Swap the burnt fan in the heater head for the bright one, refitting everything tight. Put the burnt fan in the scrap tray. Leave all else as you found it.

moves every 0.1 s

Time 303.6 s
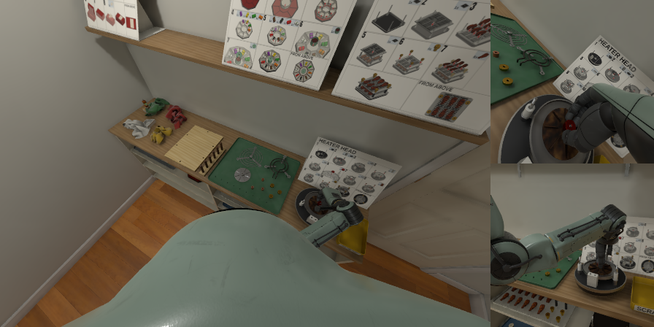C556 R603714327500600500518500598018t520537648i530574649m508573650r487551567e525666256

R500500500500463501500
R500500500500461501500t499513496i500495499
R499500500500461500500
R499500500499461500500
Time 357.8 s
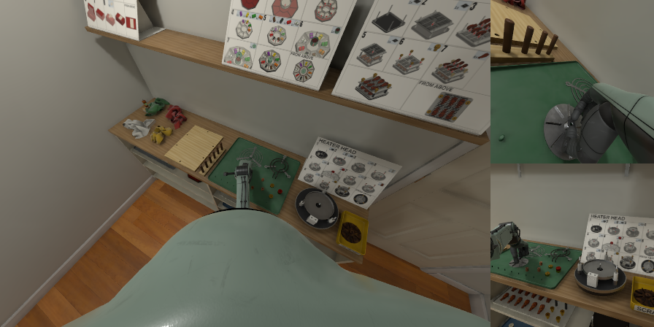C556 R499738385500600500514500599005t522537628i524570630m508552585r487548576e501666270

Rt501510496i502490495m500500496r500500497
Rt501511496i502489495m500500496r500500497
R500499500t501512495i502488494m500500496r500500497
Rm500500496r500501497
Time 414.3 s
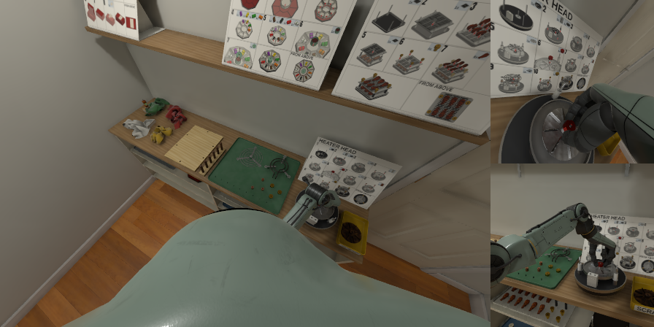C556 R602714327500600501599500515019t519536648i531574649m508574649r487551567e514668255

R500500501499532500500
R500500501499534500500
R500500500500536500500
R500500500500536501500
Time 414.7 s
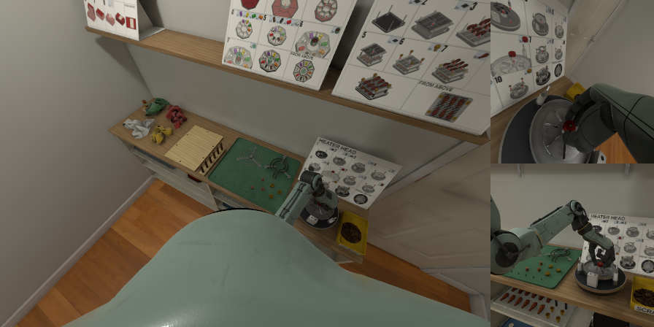C556 R602714327501600501593499463019t519536648i531574649m508574649r487551567e518666265

R500500500500536501500
R500500500499531501500
R500500500499524501500
R500500500500514501500
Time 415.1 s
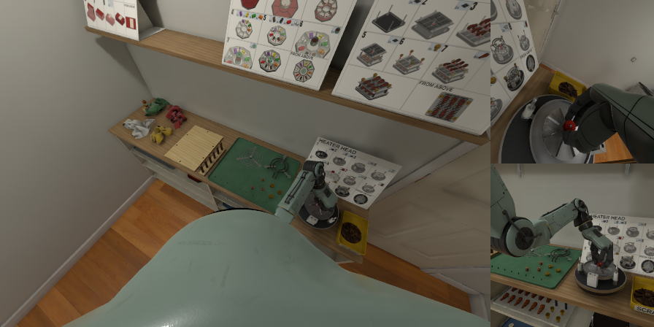C556 R602714327501600500570499429019t519536648i531574649m508574649r487551567e526661276

R500500500500505501500
Rt501510497i499496499m500495498
Rt501508498i499497499m500496498
Rt501506499i500498500m500497499
Rt500503500i500499500m500499500
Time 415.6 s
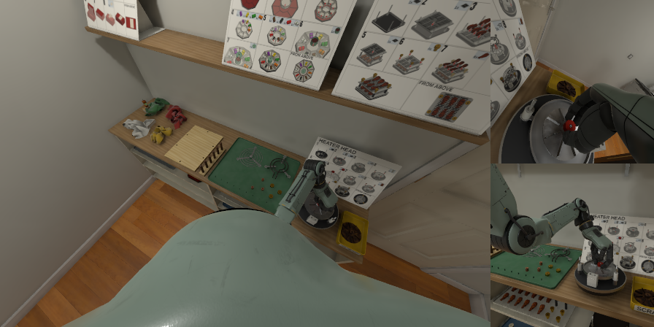C556 R602714327500600500569500427020t518536648i531574649m508574650r487551567e527660277

R500500500500499500500t501500500i500500499m500499500
R500501500500491500500t500500499i500501500m500501500
R500501500500482500500t500499500
R500500500500473500500t500499500i500501500m500501500
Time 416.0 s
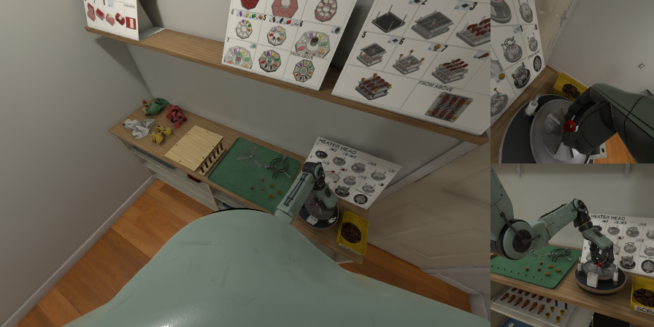C556 R602714327500600500581500442023t519534649i531575650m508576650r487551567e524662274

R500500499500466500500t500498500i500503500m500502500
R500500499500464500500t500496500i500504500m500504500
R499500499501464500500
R500500500501465499500t500498500i500502500m500503500r500498505
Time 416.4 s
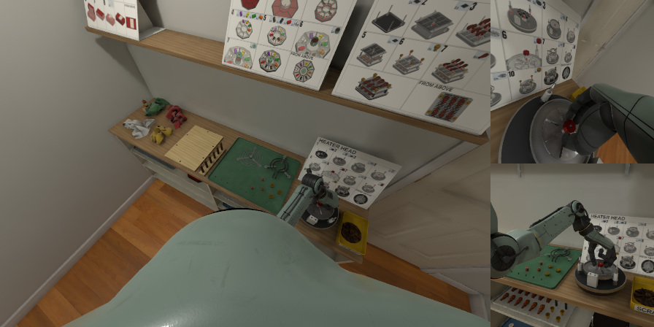C556 R602714327499600499600501492030t519530649i531579649m508580650r487551567e517666262

R500500500501466499500t501500500i500502500m500502500r500497507
R500500500501468500500r500497508
R500500500501470500500r500499507
R500500499501471500500r500500505
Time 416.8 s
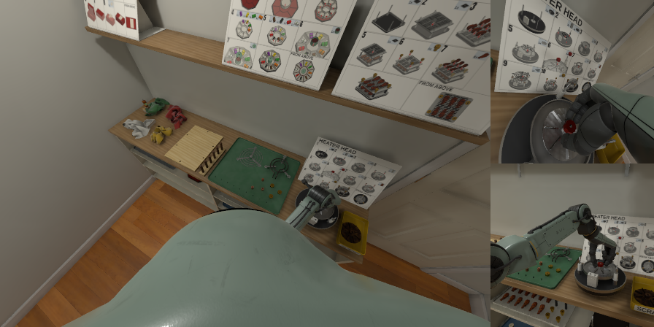C556 R603714327500600499592500539032t519531649i531581649m508581650r487548577e514668255

R500500499501472500500r500501504
R500500500501472500500
R500500500501471500500r500500501
R500500500500471500500
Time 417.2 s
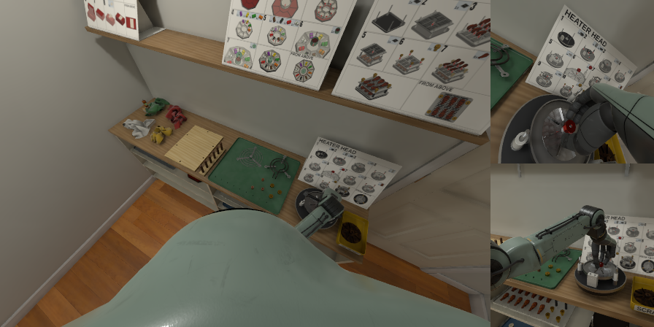C556 R603714327500600500567500574032t519531649i531581649m508581650r487549580e515668253

R500500500500471500500
R500499500500470501500
R500500500500469501500
R501500500500467501500
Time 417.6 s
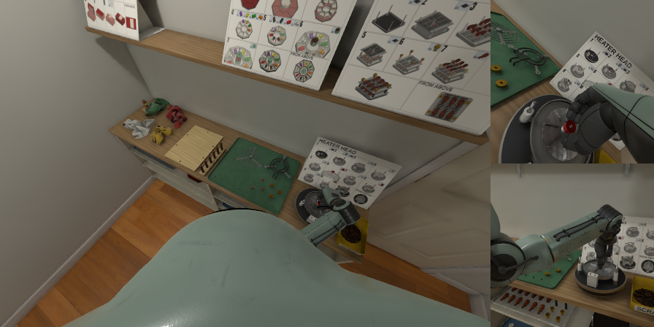C556 R602714327501600500526500596032t519531649i531581649m508581650r487548580e523667255

R500500500500465501500
R500500500500463501500
R500500500500463501500
R501499500500463501500
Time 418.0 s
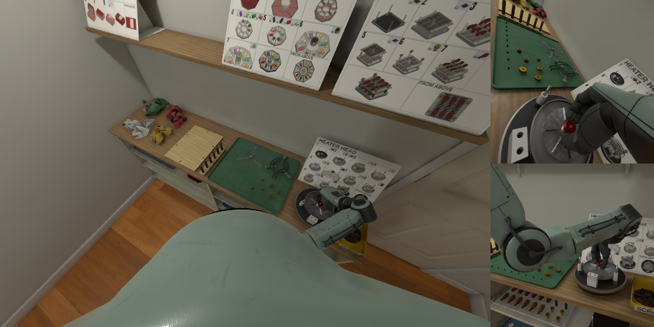C556 R602714327501600500471500596032t519531649i531581649m508581650r487548580e537662260

R501499500499464501500
R500499500499468501500
R499500500499474501500
R499499499499484501500
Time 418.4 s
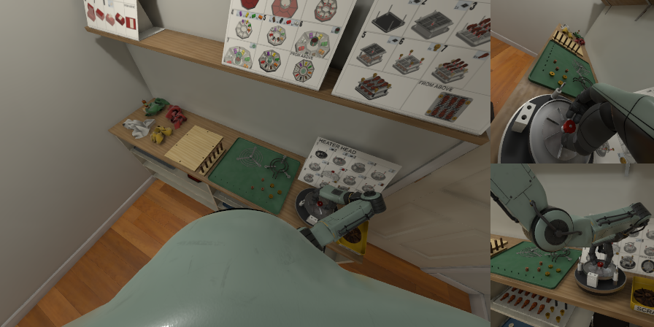C556 R602714327500600500433500574032t519531649i531581649m508581650r487548580e550654268

R500499500500494500500
R500500500500499500500
hold
Ri500501500m500499500
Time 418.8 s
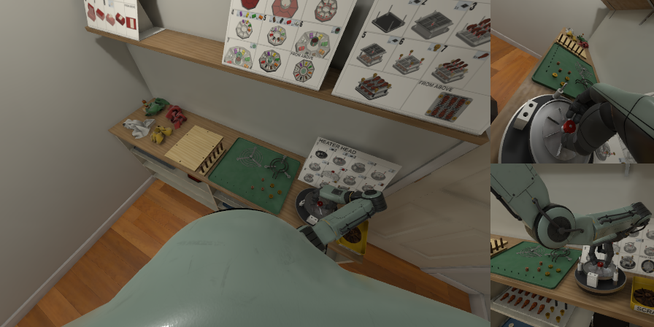C556 R603714327500600500431500573032t519531649i531581649m508581650r487548580e551653269

Rt500504500i500497500m500496500
Rt500505500m500495500
Rm500495500
R499499500500501500500t500504500i500496500m500495500
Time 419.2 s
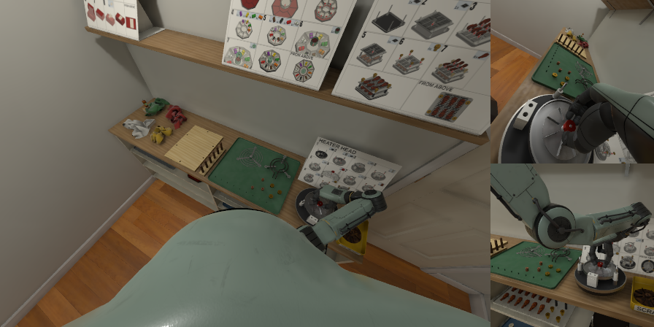C556 R603714327500600500431500573024t519534649i531578649m508576650r487548580e551653269

Rt500499500m500495500
R500500500i500496501m500499500
Ri500496500
R500500499500501500500i500495500
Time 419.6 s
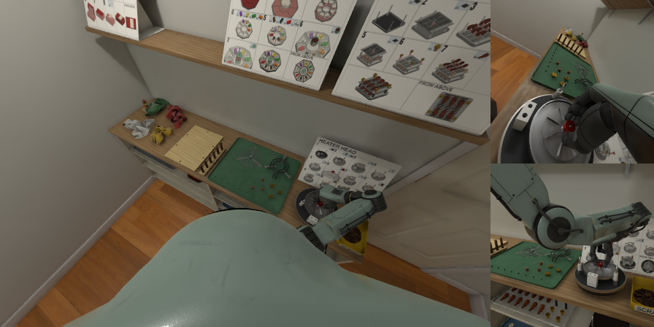C556 R603714327500600500432500573022t519533649i531574650m508575650r487548580e551653269

R500500499500507500500t500502500i500499500m500498499
R500500500500516500500t501508499i499497499m500495498r500500499
R500500499500525500500t501513497i498494498m500493497r500500496
R500500499500533500500t501514496i498493497m500493497
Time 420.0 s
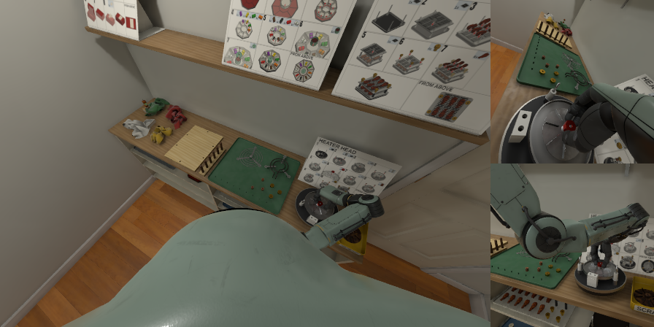C556 R602714327499600500456500590018t519536648i531573650m508573650r487548577e545657265

R500500500500536499500t502514496i499492497m500493497r500500496
R500500500500536499500r500500497
R500500500500536500500r500500497
R500500500501537500500r500500497
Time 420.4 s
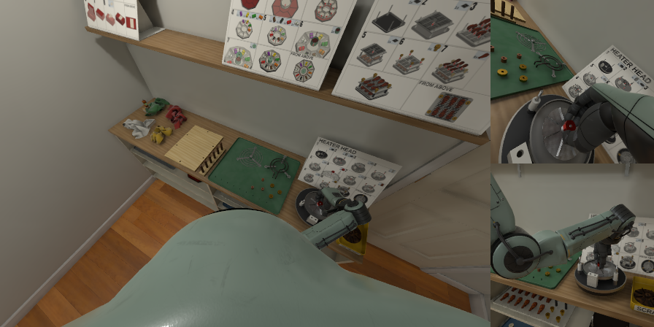C556 R603714327499600500510500599018t519536648i532573650m508573649r487548573e531664258

R499500500501535499500r500501497
R499500500500533499500
R500500500500531499500r500501497
R500500500500530499500
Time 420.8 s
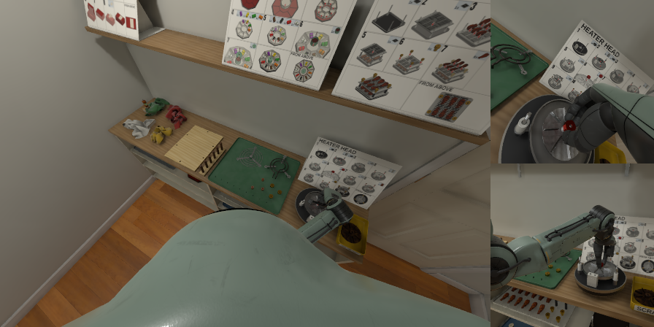C556 R603714327500600500557500582017t519536648i532572650m508573649r487550570e519668254

R500500500500529500500
R500500500500529500500r500502499
R500500500499528500500t503511497i498494498m500494498
R500500500499528500500t503509498i498495499m500495499r499502499
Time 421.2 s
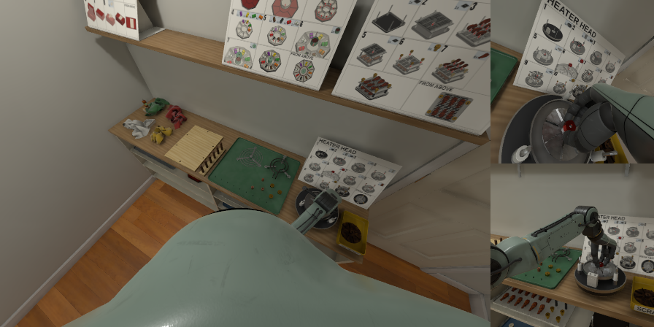C556 R603714327500600500586500551018t518536648i532572650m508573650r487551568e514668253

R500500500500529499500
R500500500500530499500t504509498m499495498
R500500499500531500500
R500501499500533501500
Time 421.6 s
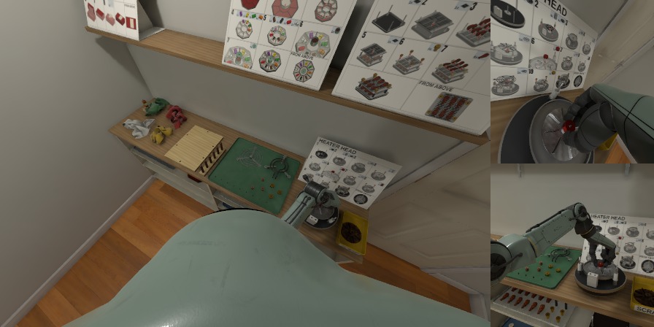C556 R603714327500600501600500507018t517536648i531573650m508573649r486552568e514668256

R500500501500534501500t506511497i498493497m500495498
R500500502499535500500t507512497i498492497m500495498
R500500503499537500500t509514497i498491497
R500500503499537501500t510515496
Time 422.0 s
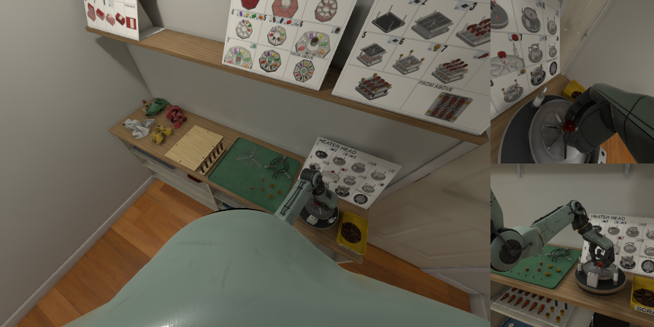C556 R603714327501600501589500455017t519536648i531573650m508572649r486552568e520665267

R500500501499533501500t506514496
R500500499500527501500m500494498
R499500499500518501500
R499500499
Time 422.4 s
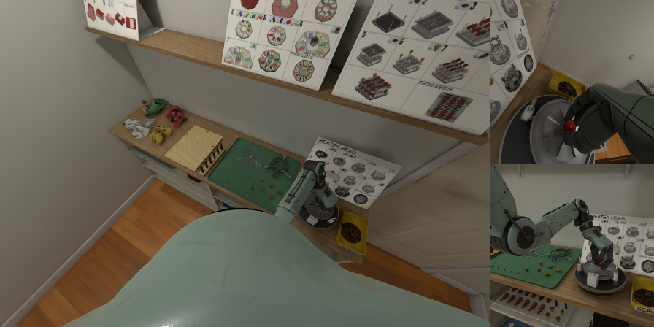C556 R602714327501600500569500428018t517536648i531573650m508573649r486552568e526661277

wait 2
Rt507514497
Rt503507499i499496499m500497499
Rt499500500i500499500m500501500
Ri500501500
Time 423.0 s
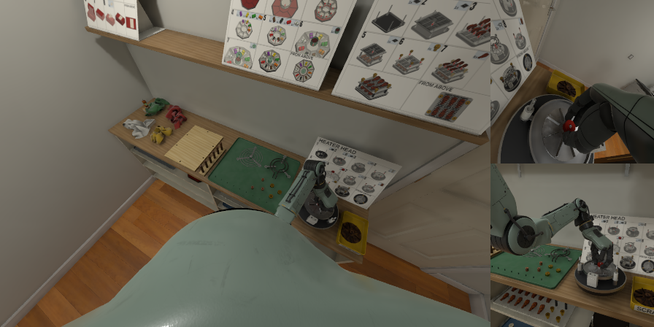C556 R602714327500600500569500428020t517535649i531574650m508573650r486552568e527660277

Rt500499500m500501500
Ri500501500m500501500
R500499500t501498500i500501500m500502500
R500491501499500500500t501494500i500506500m500506500r500499501
R500480501498500501500t502495500i500507500m500507500r500498505
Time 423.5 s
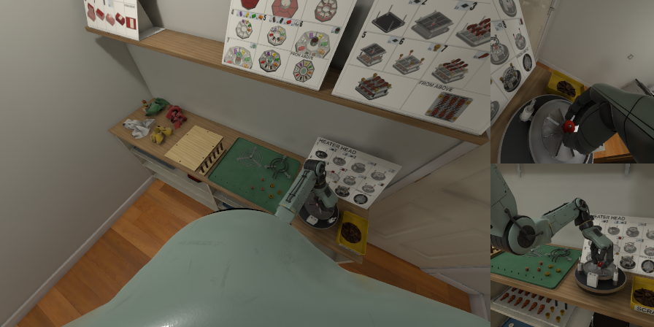C556 R602712327500600500569500428026t518532649i531577650m508577650r486552568e527660278

R500468500497500502500t501497500i500505500m500505500r501497508
R499461502497499502500t501501500r501497508
R493465511497489501500r500499506
R486474522497478501500r500500504
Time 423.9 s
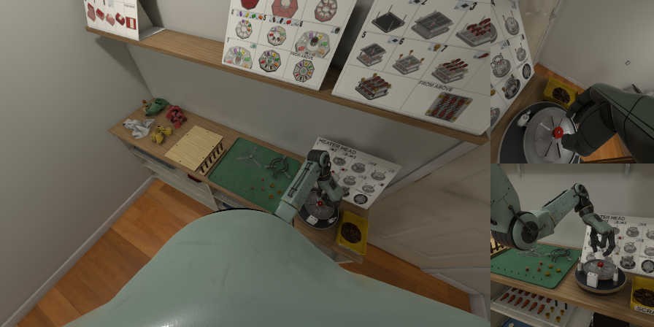C556 R601698329498600496574498433033t519530649i531582650m508582650r487548577e528659281

R479486531497469501500
R476495537497464500500
R475500538497462500500r500500501
R475502538498461500500
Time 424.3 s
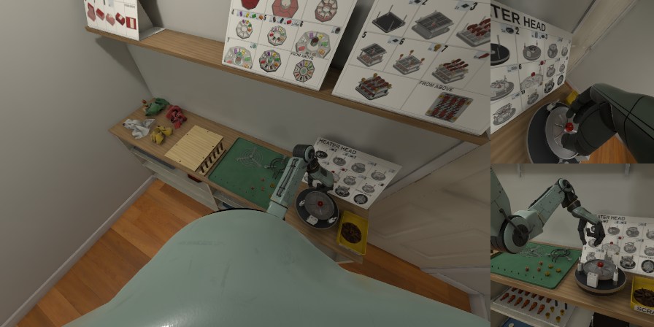C556 R592694344501599490597497478032t519530649i531582650m508582650r487549579e521661279

R475503538498461499500
R475505537498461499500
R475509537500461500500
R474514537501462500500
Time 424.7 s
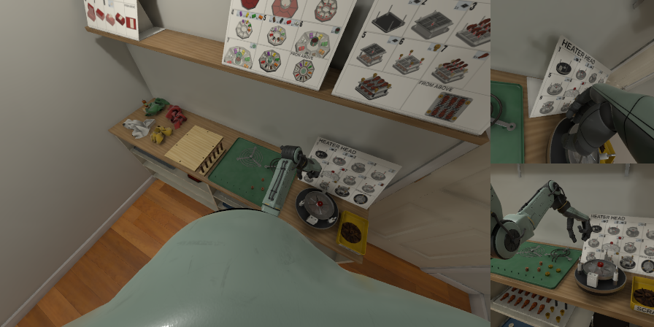C556 R581696360508599489593496536032t519530649i531582650m508582650r486549580e516663276

R475518537501462500500
R475522537502461501500
R476523536502462501500
R477522534502463501500
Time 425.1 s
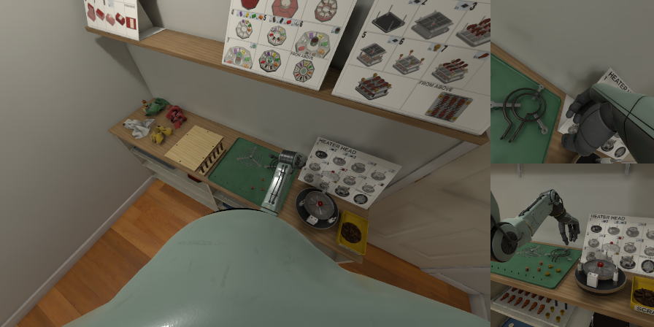C556 R571705376513599495558497581032t519530649i531582650m508582650r486549580e515664275

R478521533502465501500
R479520531502467501500
R480519531501468501500
R481519530501468501500
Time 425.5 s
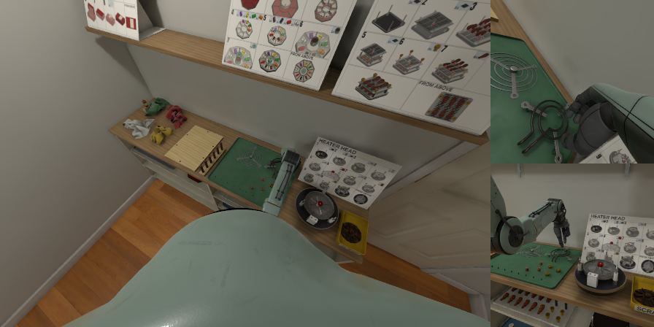C556 R561713391514599502511497599032t519530649i531582650m508582650r486549580e519661281

R484516525501473501500
R488511518501481502500
R493506510501489502500
R497503504
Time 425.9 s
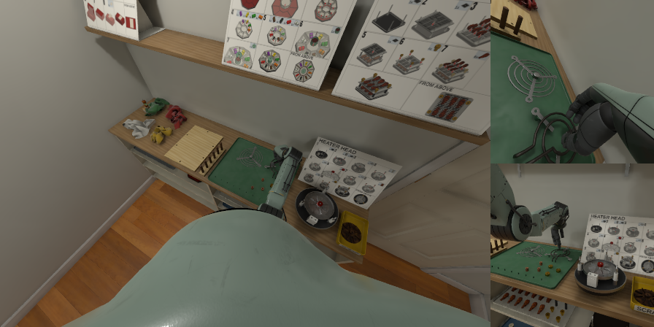C556 R556718399512599506480497598032t519530649i531582650m508582650r486549580e523656289

hold
R500500499501500500500
hold
hold
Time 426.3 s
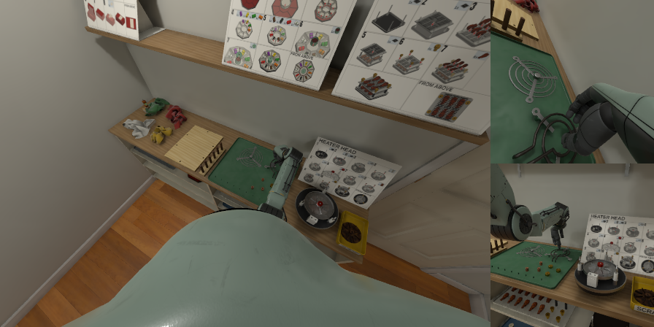C556 R556719399511599507480495598032t519530649i531582650m508582650r486549580e523656289

hold
Rt500498501i500504500m500501500
Rt500481503i500524499m500513501r500500507
Rt500454497i499546493m500537497r498512533
Rt501438482i498561480m498560485r496557554
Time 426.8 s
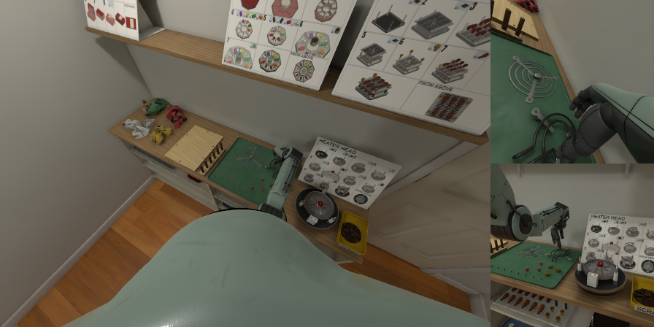C556 R556719399511599507480495598094t519499650i531616647m508607649r485553603e523656289

Rt500447476i496549477m497553481r497597536
Rt500469479m497537480r499587510
Ri498510492m499516489r501549490
Rm500507495r501519491
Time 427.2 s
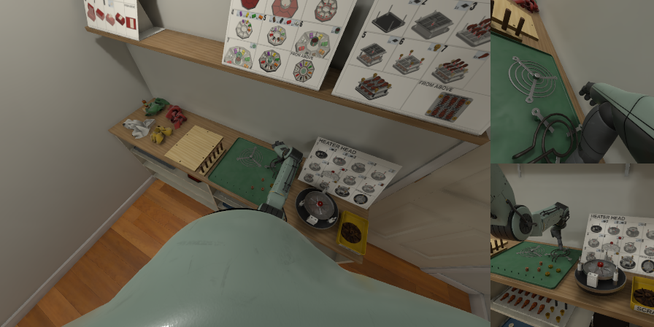C556 R556719399511599507480495598115t519457626i527655626m505654628r483649627e523656289

Rm500502498r501509494
Rt500504502i500496504m500496504r500499503
Rt500507506i500492507m500492507r500492508
R500503500t500510510i500490510m500489510r500489511
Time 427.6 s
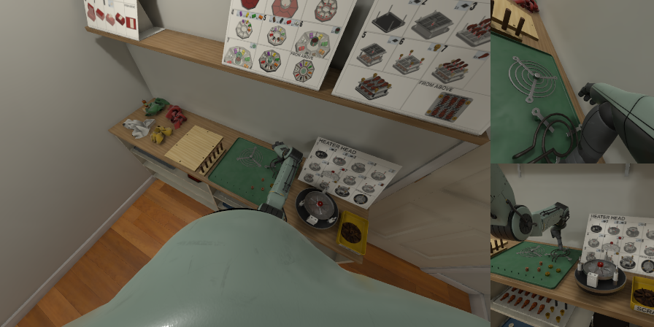C556 R556719399511599507480495598115t519461630i527650631m505650633r484649630e523656289

R500509500t500511509i500489509m500489509r500489509
R500514501t500512508i500489509m500489509r500490508
R500517501t500509505i500494504m500495504r500494504
R500518500i500495504m500495504r500496503
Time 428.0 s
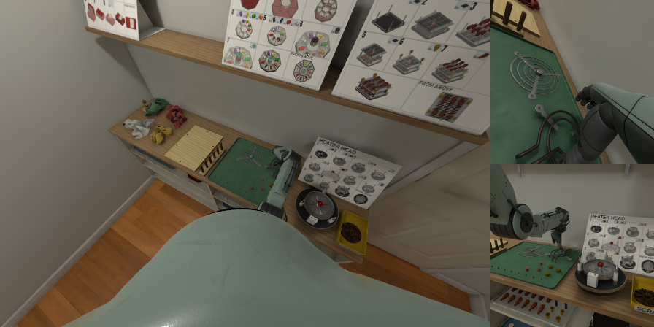C556 R556725400511599507480496598115t519475640i527639641m505639642r484638639e524655290

R500518499t500503502i500496503
R501515500t500496499i500499500m500499500
R500512500t500497498i500495502m500497501
R500509500t500496497i500500501m500499501
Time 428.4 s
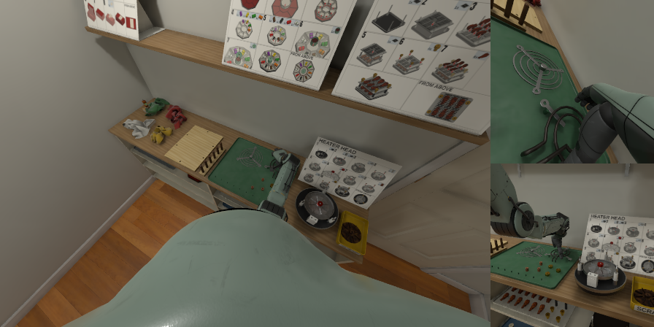C556 R556732399511599507480496598115t519473640i527634643m505635644r484636640e525654292

R500509500t500502501i500500501
R500506500t500504502
R500503499t500508503i500496501m500498500
Rt500501500i500500499m500500499
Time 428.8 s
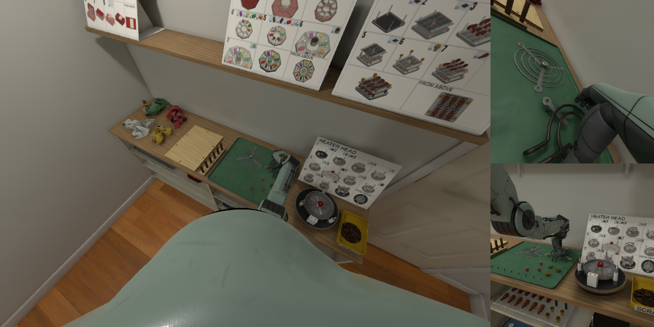C556 R556734399511599507480496598115t519479642i527633644m505634644r484636640e525654292

Rt500499500i500501499
hold
Rm500501500
Rt500501501i500500501m500500501r500498501
Rt500505503i500496503m500496503r500494503
Ri500495503
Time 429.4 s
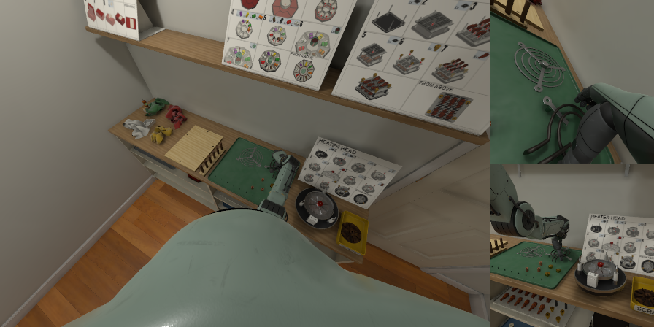C556 R556734399511599507480495598115t519479643i527633645m505633645r484632642e525654292

Rt500504503i500493504m500495503r500495503
Rt500504502i500494503m500495503r500496503
Rt500504502i500494503m500495503r500496502
Rt500506502i500495502m500495502r500495502
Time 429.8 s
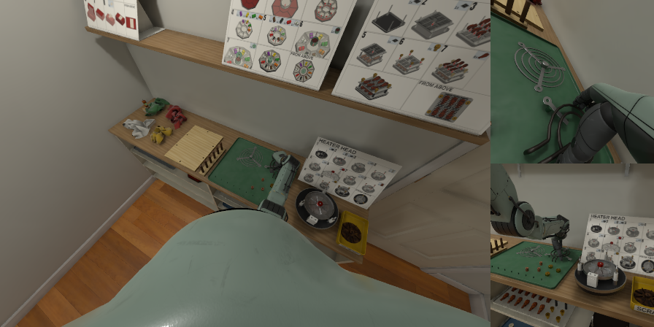C556 R556734399511599507480495598115t519484646i527626649m505627649r484627645e525654292

Ri500496502m500495501r500495501
Rt501504502m500495501r500496500
Ri500497501m500495500r500496500
Rt500502501i500495500m500495500r500496500
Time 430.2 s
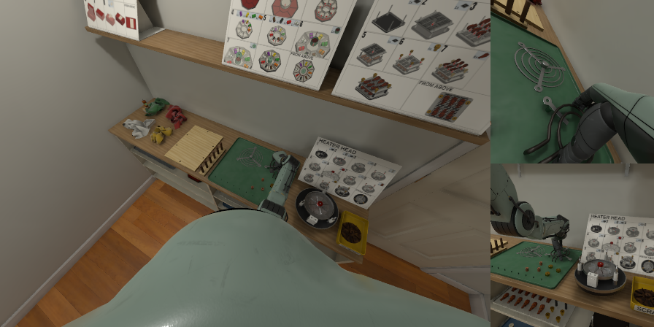C556 R556734399511599507480495598115t520488648i527622650m505622650r484621645e525654292

R500501500t500502501m500501500r500495500
Rt500503501r500495500
Rt500508502i500498501m500496500
Rt500518504i500492503m500492500
Rt501526504i500486503m500490500r500496501
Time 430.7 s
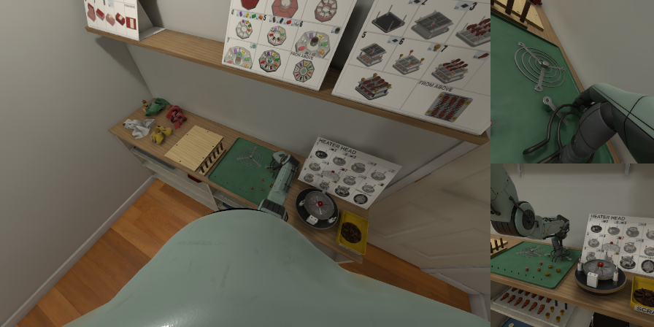C556 R556734399511599507480496598110t519490648i527619650m505620650r484618645e525654293

hold
Rt500526504i500484502m500489501r500495501
R500502501r500496500
hold
Rm500491500
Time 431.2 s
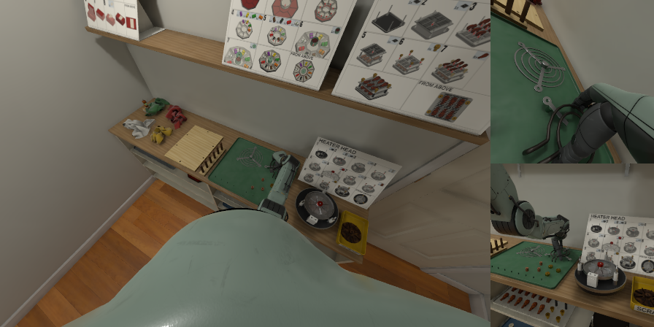C556 R556734400511599507480496598108t520491649i527617651m505619650r484617645e525653293

hold
Rr501496501
R500501500
R500499500
R500496500
R500494500
